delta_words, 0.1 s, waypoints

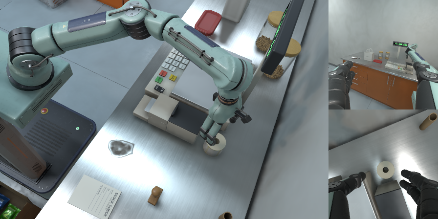R 262 799 416, 15 99 -6, -76 8 -64, 92, tips 0 -58 177, 15 56 178, -15 56 178. L -556 525 1118, 98 9 -16, -14 -18 -97, 152, tips 0 92 177, 15 -91 178, -15 -91 178. Camera 948, 7 85 52, 100 -8 0

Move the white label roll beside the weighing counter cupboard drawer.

R right 3 down 4 near 2 tipright 1 open 1t500500499i500500500m500500500 L right 0
